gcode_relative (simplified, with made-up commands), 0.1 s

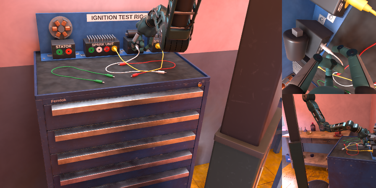R 501 -396 1009, 43 -7 -90, -71 60 -38, 28, tips 0 29 107, 16 9 153, -16 9 153. Base. Camera -199 643 1418, 48 -74 -47, -83 -56 5

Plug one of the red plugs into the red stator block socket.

G91 G1 X-3.5 Y1.0 Z8.8 A0.0 B0.0 C0.0 S27.0
